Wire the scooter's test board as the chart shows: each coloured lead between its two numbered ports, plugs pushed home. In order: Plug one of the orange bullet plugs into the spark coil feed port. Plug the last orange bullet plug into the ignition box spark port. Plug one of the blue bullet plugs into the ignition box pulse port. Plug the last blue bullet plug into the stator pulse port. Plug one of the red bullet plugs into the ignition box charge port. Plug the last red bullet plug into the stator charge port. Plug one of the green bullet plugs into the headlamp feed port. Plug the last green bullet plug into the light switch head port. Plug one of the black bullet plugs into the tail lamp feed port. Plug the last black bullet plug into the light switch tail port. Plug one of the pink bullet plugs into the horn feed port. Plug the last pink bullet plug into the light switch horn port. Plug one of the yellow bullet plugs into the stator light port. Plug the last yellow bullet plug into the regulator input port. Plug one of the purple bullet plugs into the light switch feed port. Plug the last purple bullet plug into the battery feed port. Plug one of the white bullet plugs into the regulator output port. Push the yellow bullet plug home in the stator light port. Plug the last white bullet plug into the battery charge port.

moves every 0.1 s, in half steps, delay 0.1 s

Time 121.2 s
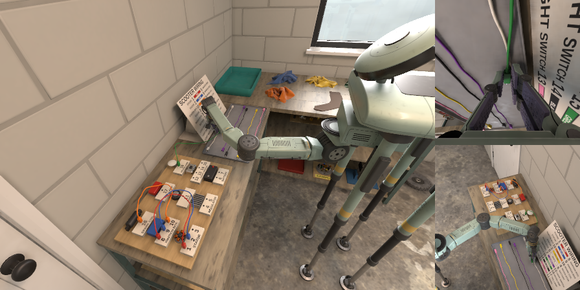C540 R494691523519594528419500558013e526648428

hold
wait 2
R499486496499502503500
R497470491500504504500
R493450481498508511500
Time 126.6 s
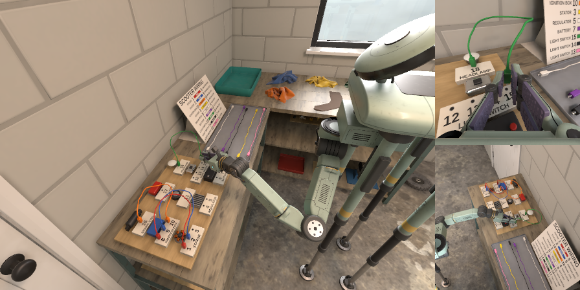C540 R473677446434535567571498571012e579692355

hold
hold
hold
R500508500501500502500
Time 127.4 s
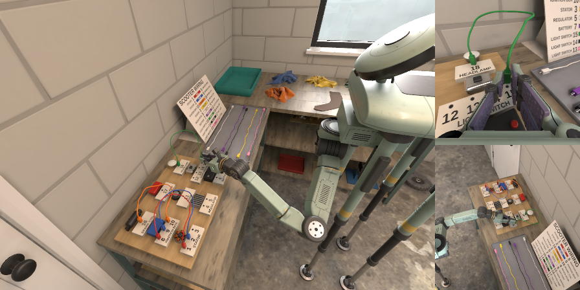C540 R473679446433533567571499571012e580694355

R500526500
R500528500
R498530501
R497528503
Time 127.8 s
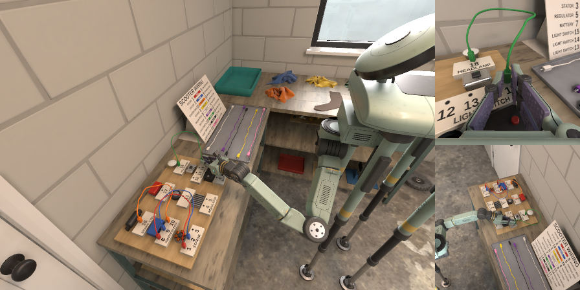C540 R473683445433531567570500571012e583698357

R497522503
R497508503
R499498503
R499496503
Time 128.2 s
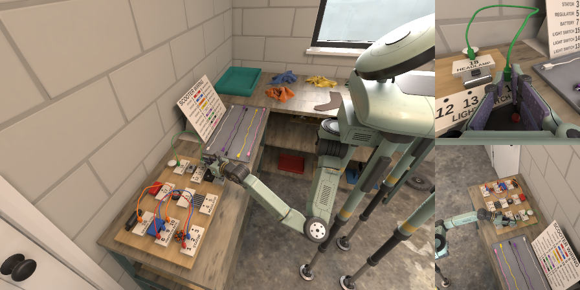C540 R473683446433532567571499571012e582697356

R499496503
hold
hold
hold
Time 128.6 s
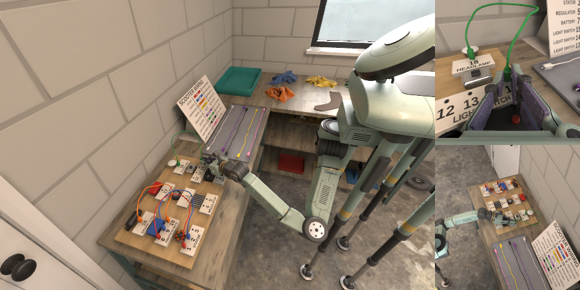C540 R473683446433534567571499571012e582696356

R500502500
hold
R500504500500500500510
R500504500500500500508
hold
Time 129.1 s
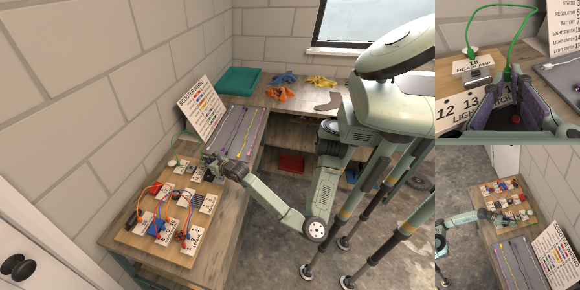C540 R473683446433534567571499571015e582697356

hold
hold
R498500501
R497498503
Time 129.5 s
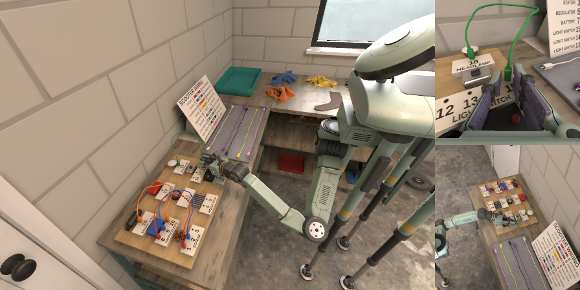C540 R473683446433533567571499571020e582697356

R494492507
R493486509
R494490507
R497496503
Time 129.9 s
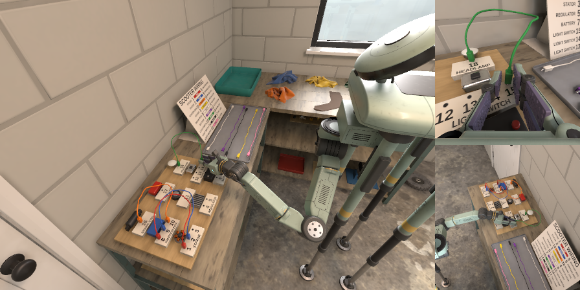C540 R472682447433533567571499571020e580696357

hold
R500500500500500500487
R500500500
hold
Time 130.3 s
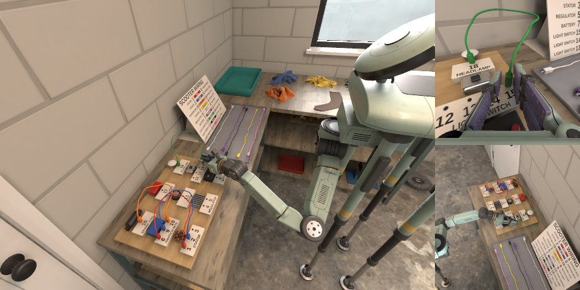C540 R471681447433533567571499571016e579695357

hold
hold
hold
hold
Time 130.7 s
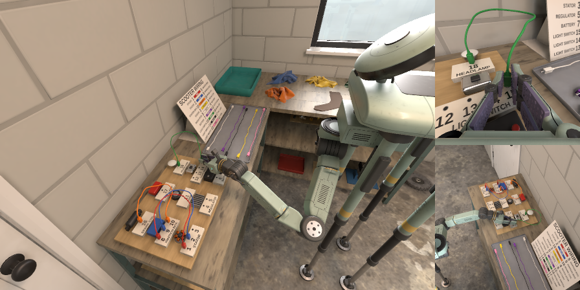C540 R471681447433533567571499571012e579695357

hold
R500508500
R500518500
R500526500
R499532503
R499532503
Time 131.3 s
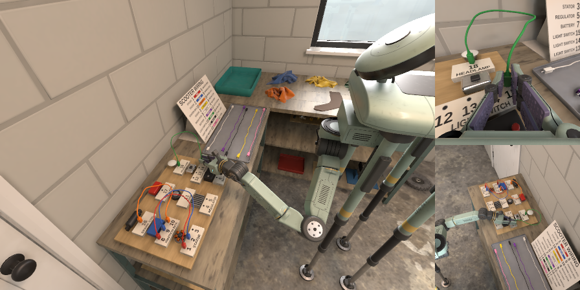C540 R472682447433531567570500571012e581697357

R499522503
R498512501494500496500
R498500501
R498498501
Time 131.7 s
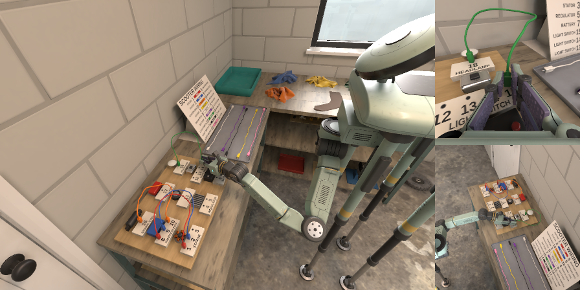C540 R472683447432531567570500571012e581698358

hold
hold
hold
R500500500500500500510
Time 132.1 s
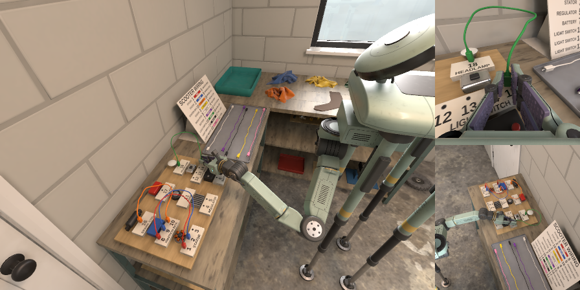C540 R471683447433534566571500571012e580696357

R500502500500500500508
hold
hold
hold
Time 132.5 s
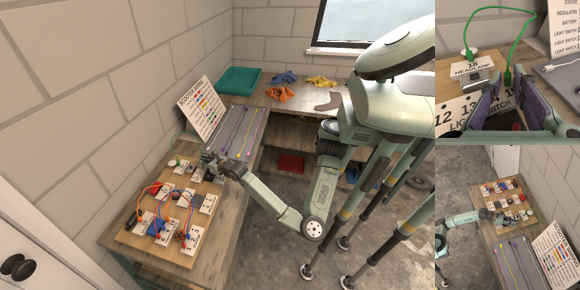C540 R471683447433534566570500571020e580696357

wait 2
R509496490
R520488480
R537472467
R546458462
R547440466496504500500
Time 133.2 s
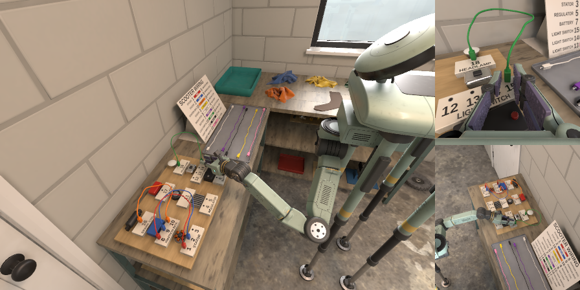C540 R475681444433534566570500571020e584696355

R537428480490506497500
R524426495483510495500
R514432508476514494500
R509438514470518494500
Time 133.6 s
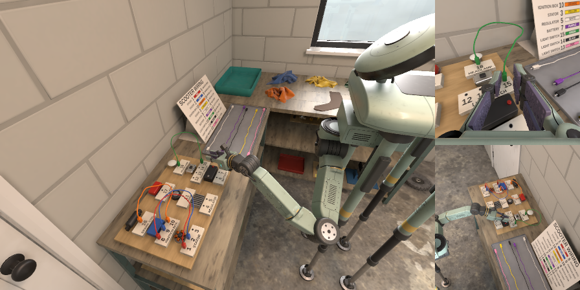C540 R484665439437541566574505567020e582680347

R509442514468518495500
R509446514468518495500
R509446518467520493500
R510446522467520493500
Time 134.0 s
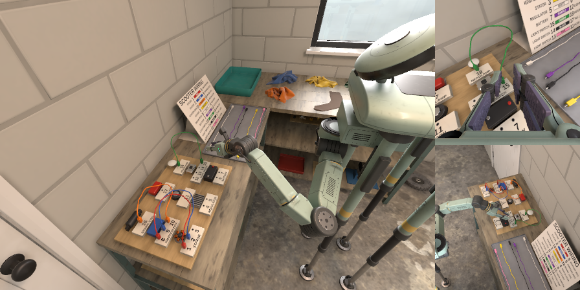C540 R485654442448558562582515555020e571658347

R514450527466518494500
R517456530467518493500
R520460535467518493500
R521472539467518493500
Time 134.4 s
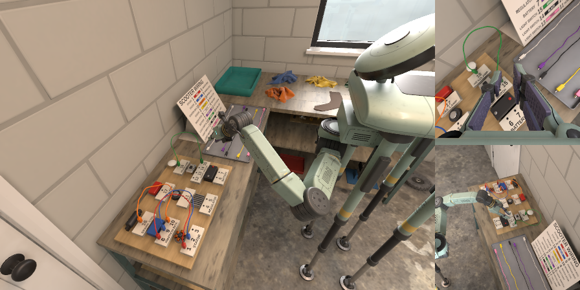C540 R489644448459574553590522539020e562638353

R525482544466518494500
R526494548466518494500
R526504548467518493500
R524518547467520493500
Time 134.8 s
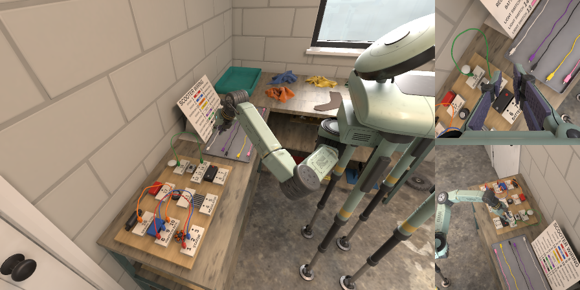C540 R494641457469587538595524521020e554624364

R522526543467520493500
R520536537466518494500
R518542532466518494500
R517548528466518494500
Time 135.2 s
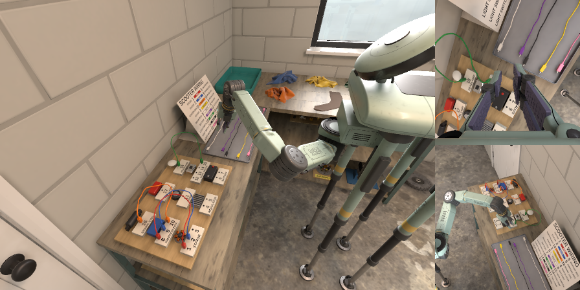C540 R498647465478595520597522502020e547616377

R513552525467518493500
R511552519468518495500
R511554517467518493500
R510554515466520494500
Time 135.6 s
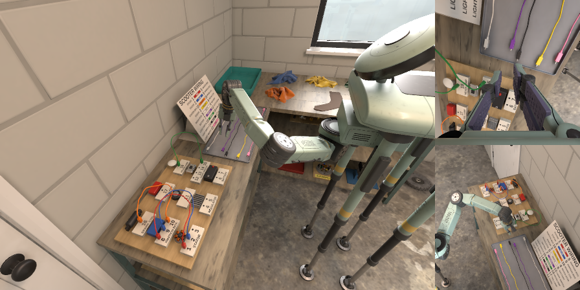C540 R500656469483599502598517487020e542614386

R509556514466520494500
R509558512468518495500
R509558514470516494500
R507554514475514495500
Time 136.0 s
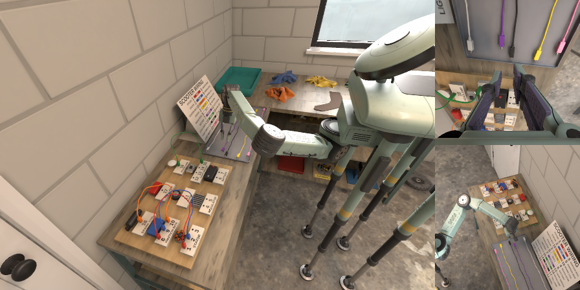C540 R503669473487597478595506469020e536614401

R507550512482510496500
R505538509491506499500
R504524505
R501510504500500500500
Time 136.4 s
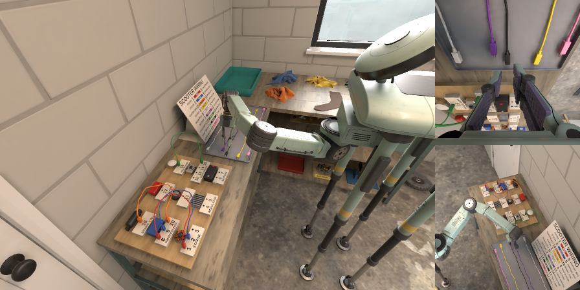C540 R504678475487594468593500463020e533617407

R501504502
hold
hold
R500512500
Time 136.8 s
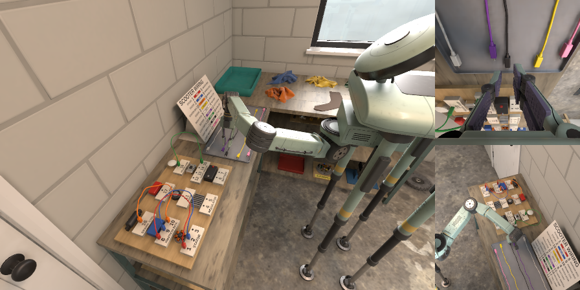C540 R504679475488594468593500463020e533617407

R500526500500498500500
R499542498500496500500
R499546498500496500500
R502542499
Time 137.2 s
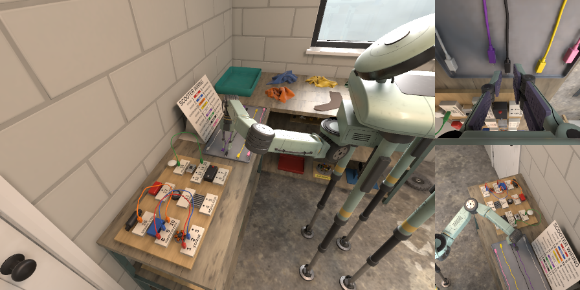C540 R504686475488594468594499465020e532620407

R503532501
R500520500
R497512499
hold
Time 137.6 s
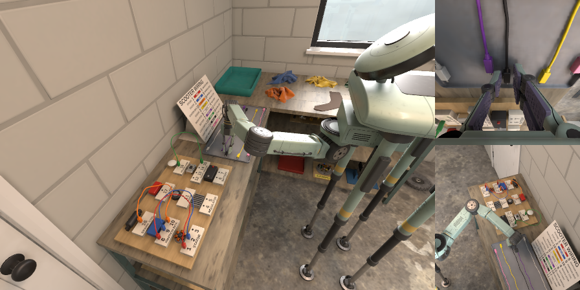C540 R504691475489594468594499465020e531623407

hold
R500500500501500502487
hold
hold
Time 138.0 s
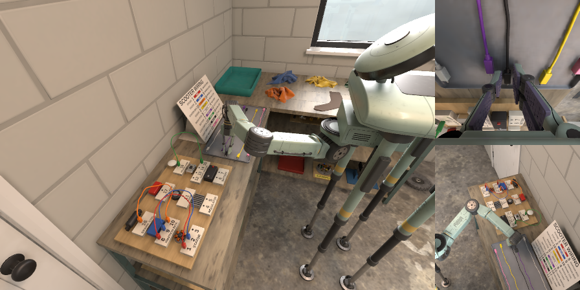C540 R504691475488594468594500465013e531623407

hold
hold
hold
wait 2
R500486500502498499500
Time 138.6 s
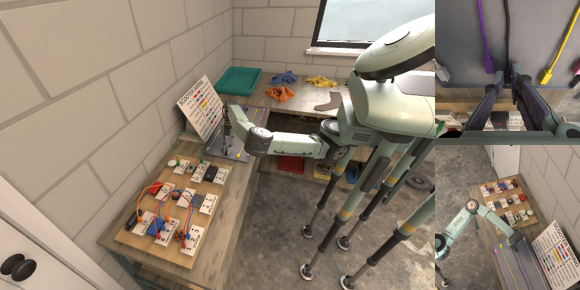C540 R504691475488594468594500465012e531623407

R499470498504496500500
R496444495510492505500
R493426494515488507500
R490410491521482509500
